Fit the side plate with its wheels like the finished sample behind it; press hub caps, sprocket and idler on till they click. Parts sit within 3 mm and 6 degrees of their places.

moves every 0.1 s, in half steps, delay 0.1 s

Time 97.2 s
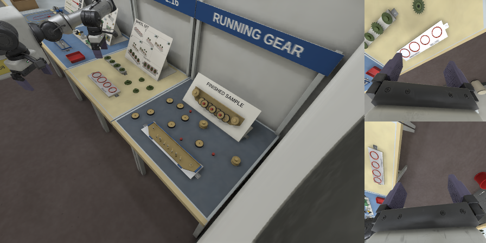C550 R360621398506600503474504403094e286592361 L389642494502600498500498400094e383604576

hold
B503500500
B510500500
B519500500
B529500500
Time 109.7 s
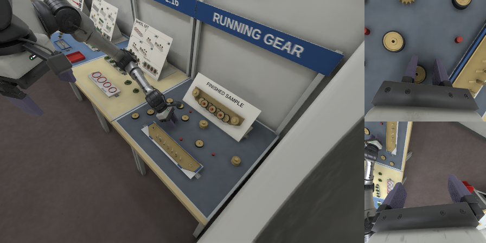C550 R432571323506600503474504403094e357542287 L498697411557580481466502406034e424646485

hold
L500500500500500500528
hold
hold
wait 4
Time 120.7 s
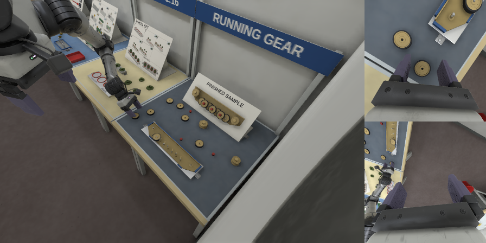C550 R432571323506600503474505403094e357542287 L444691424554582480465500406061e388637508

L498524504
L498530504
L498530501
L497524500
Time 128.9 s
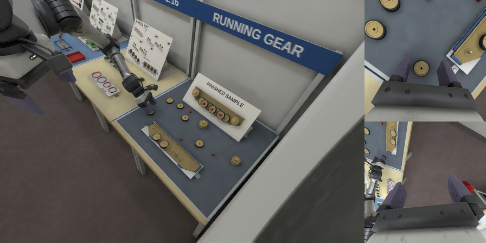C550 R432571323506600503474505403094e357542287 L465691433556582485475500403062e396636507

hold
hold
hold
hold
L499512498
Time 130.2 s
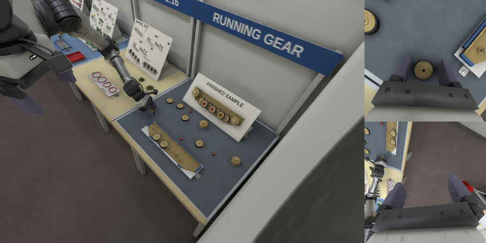C550 R432571323506600503474504403094e357542287 L465698434556582485475500403062e395639505

hold
hold
hold
hold
hold
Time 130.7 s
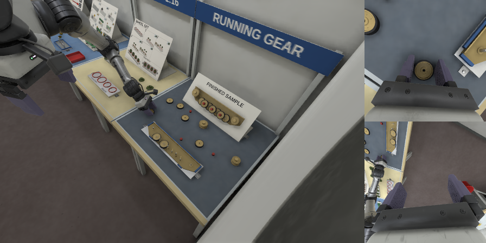C550 R432571323506600503474504403094e357542287 L465699434556582485475500403047e395639505

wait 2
L502484493
L508468481500502500500e516502497
L523460456500506500500e537512483
L535458428500510500500e559522465
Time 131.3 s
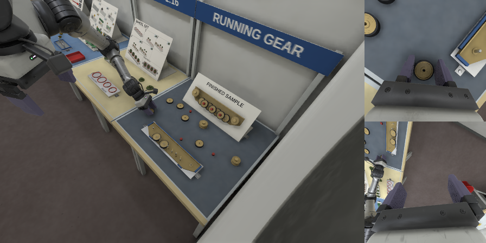C550 R432571323506600503474504403094e357542287 L465695432556582485475500403047e396639505

L542462412500512500500e572526450
L544468408500514500500e575526443
L543470407500516500500e574524438
L543470407500516500500e573520434
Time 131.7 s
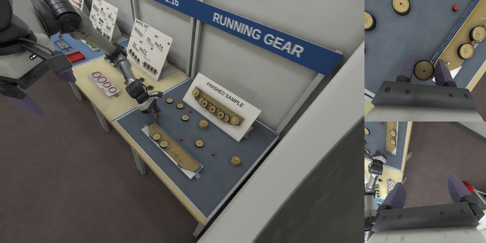C550 R432571323506600503474504403094e357542287 L474687415555582481467500406047e410644496

L543468407500518500500e569516432
L544468408498518501500e566512429
L543470409498518501500e562510427
L542470408500518500500e558506423
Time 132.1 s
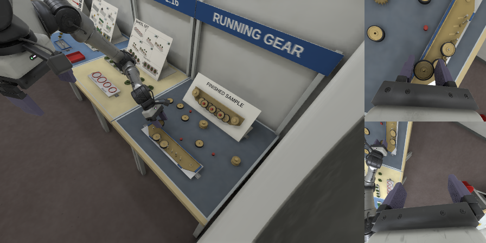C550 R432571323506600503474504403094e358542287 L483681395551582474455500411047e425647481

L542468408500516500500e555502418
L542472408500516500500e551498416
L543492409500516500500e541500416
L539516418500514500500
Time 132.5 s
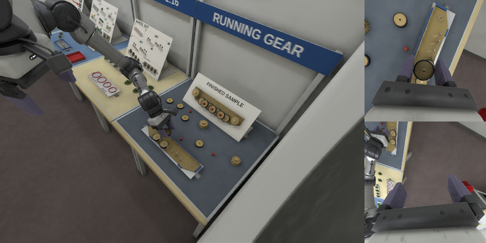C550 R432571323506600503474504403094e357542287 L493675375548582468444500417047e437648464

L526548443500510500500
L512570470499508498500
L501568492
L498548501
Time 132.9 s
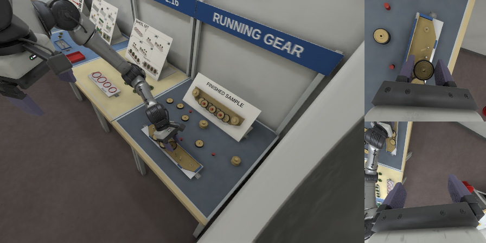C550 R432571323506600503474504403094e358542287 L499683362545582464437500422047e441649451

L498524504e488508497
L500510503
hold
hold
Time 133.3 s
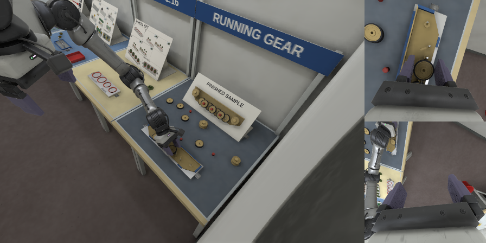C550 R432571323506600503474504403094e357542287 L499689362545582463437500423047e439650451

hold
L500502500
L500506500
L500508500
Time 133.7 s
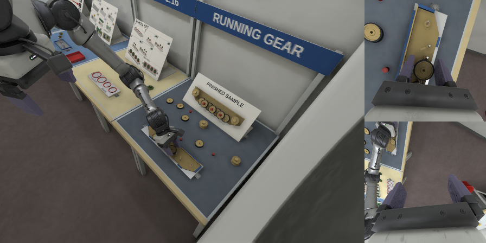C550 R432571323506600503474504403094e357542287 L499690362545582464437500422047e439650451

L500508500
L500510500
L500510500
L500510500
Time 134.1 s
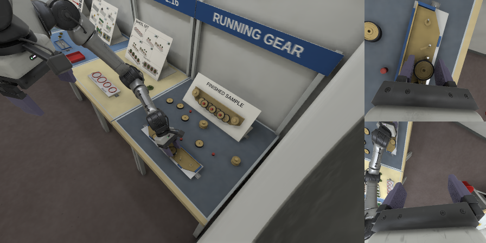C550 R432571323506600503474504403094e357542287 L499692362545582464437500422047e438651450

L500510500
L500510500
L498508501
hold
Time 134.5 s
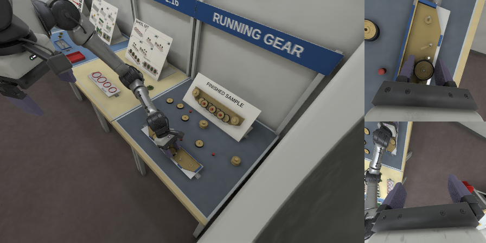C550 R432571323506600503474504403094e357542287 L499694362545582464437500423047e438651450

L500502500
hold
hold
L500500500500500500510
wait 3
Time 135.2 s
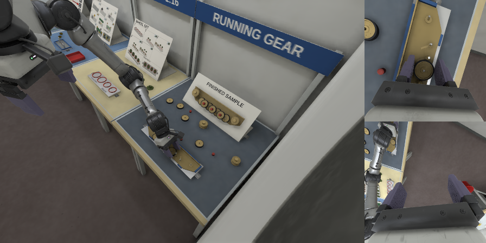C550 R432571323506600503474504403094e357542287 L499694362545582464437500422047e438651450

hold
hold
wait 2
L500478500
L499456508500496500500
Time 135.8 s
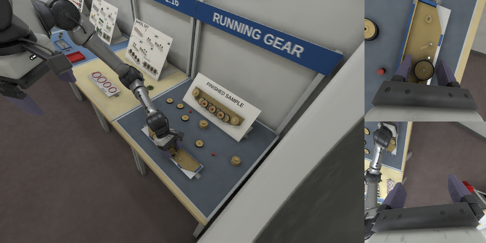C550 R432571323506600503474504403094e357542287 L499694362545582464437500422057e438651450

L498446540500492500500
L496454575500488500500e491492566
L493476600500484500500e481492582
L492496612500482500500e472490589
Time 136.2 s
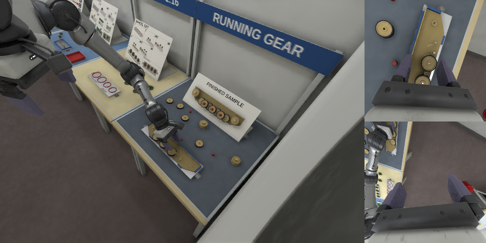C550 R432571323506600503474504403094e357542287 L498684370547582466441500419057e438649458

L493506613500480500500e467486590
L493508616500478500503e463484586
L493510616500476500500e461480582
L492510614500476500504e457478578
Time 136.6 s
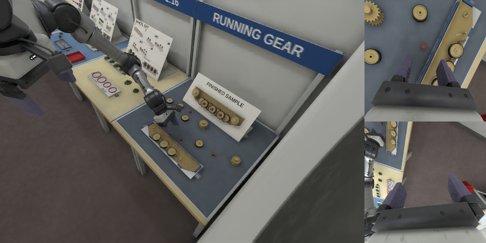C550 R432571323506600503474505403094e357542287 L496684394551581473454500411057e431646477

L492508614500476500500e455476572
L494508615502478499500e453474569
L493508616502478499500e452472564
L492510614500478500500e451472560
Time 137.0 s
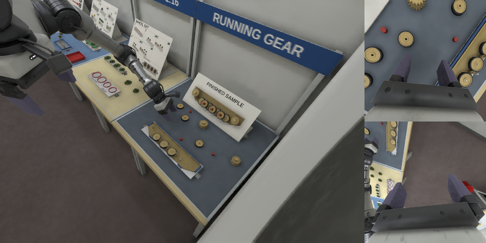C550 R432571323506600503474505403094e357542287 L495686419555581482470500405061e422641493

L492508614500478500500e450472556
L493508613500480500500e448470550
L494510607500484500500e453470543
L495512599502486499500
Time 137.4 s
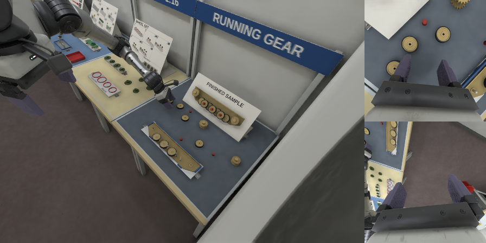C550 R432571323506600503474505403094e357542287 L493688444557581491485500401061e411635506

L499514575502490499500
L505514547
L505508519500498500500
L502504506
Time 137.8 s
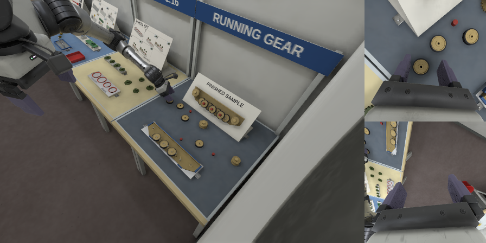C550 R432571323506600503474505403094e357542287 L492691460558581495492500400061e405630512

hold
hold
L500512500
L500524500
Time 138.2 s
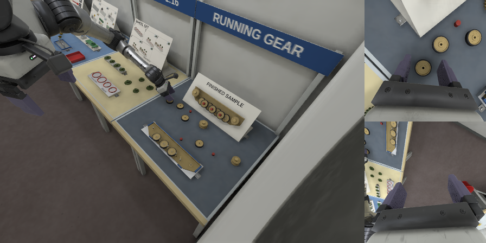C550 R432571323506600503474504403094e357542287 L493691461558581495492500400061e405630512

L499530498
L499528498
L500522500
L500514500
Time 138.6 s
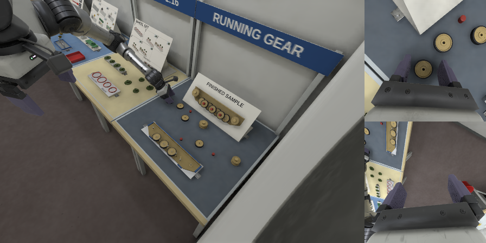C550 R432571323506600503474504403094e357542287 L493697461558581495492500400061e404632510

L500506500
L500502500
L500500500500500500473
hold
L500500500
hold
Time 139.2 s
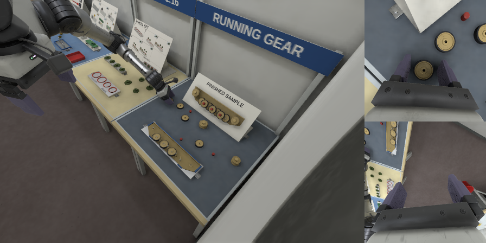C550 R432571323506600503474504403094e357542287 L493699461558581495492500400061e404633509

hold
hold
hold
hold
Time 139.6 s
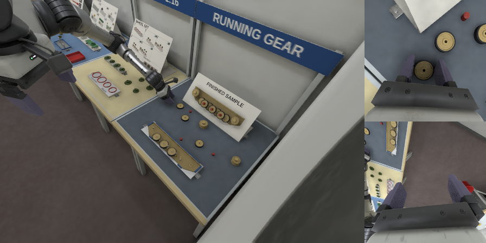C550 R432571323506600503474504403094e357542287 L493699461558581495492500400047e404633509

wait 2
L500480500e498496504
L501460494500502500500e502486512
L503442472500506500500e516482510
L509436444500510500500e532486502
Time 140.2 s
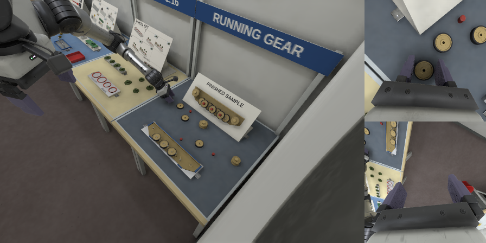C550 R432571323506600503474504403094e357542287 L493695460558581495492500400047e404632510

L515448416500512500500e549502484
L517468402500512500500e556516468
L516480395500514500500e557522457
L516484395500516500500e558524451
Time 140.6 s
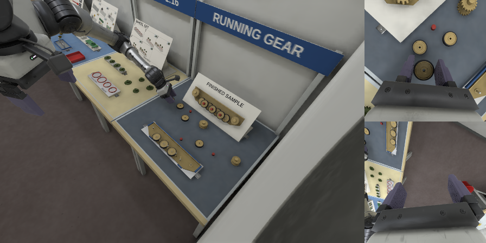C550 R432571323506600503474504403094e358542287 L495684445558581491484500401047e413632507

L516484395498518501500e557524447
L516484395498518501500e555524443
L516484395500518500500e552522438
L515484393500518500500e549522433
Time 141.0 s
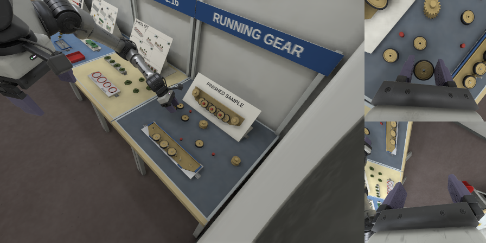C550 R432571323506600503474504403094e358542287 L499681422556581484472500404047e426637496

L515484393500518500500e545522428
L514484396500518500500e542520425
L514484396500518500500e541516423
L516484395498518501500e537514419
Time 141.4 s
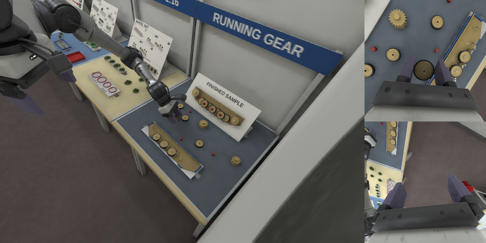C550 R432571323506600503474504403094e358542287 L502677399553581477459501409047e436642480

L515484393498518501500e535512416
L513484395499518498500e531508414
L514484396499516498500e530506412
L514488396500516500500e527502409
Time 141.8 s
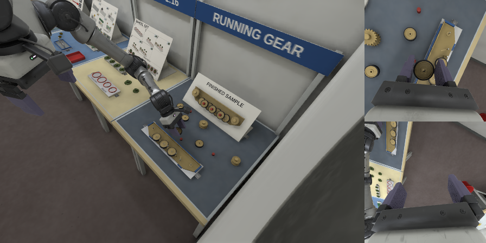C550 R432571323506600503474504403094e358542287 L505674377550581470447500415047e444644462

L514506399500514500500e517502409
L514528409500512500500
L508558440500510500500
L502574470499508498500
